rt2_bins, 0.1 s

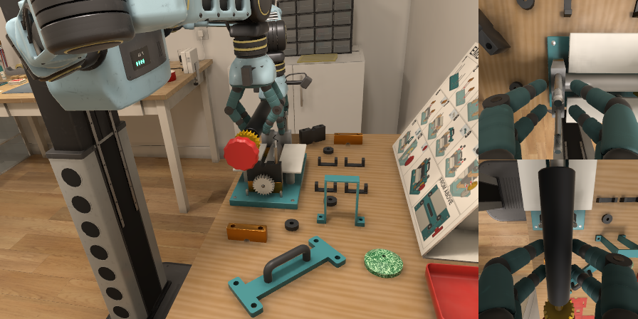R 393 -120 992, 0 0 -100, 100 -1 0, 24, tips 19 -20 129, 19 20 130, -19 20 130, -19 -20 130. L 393 81 901, 0 0 -100, -1 -100 0, 27, tips 18 22 131, 19 -22 131, -19 -22 131, -19 22 131. Base. Camera 546 -757 1257, -26 85 -46, 96 24 -10

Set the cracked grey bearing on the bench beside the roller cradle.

0 128 128 128 128 128 128 235 128 128 128 128 128 128 128 128 128 128 128 128 128 128 126 128 128 128 212 128 126 128 128 130 128 128 130 128 128 126 128 128 128 128
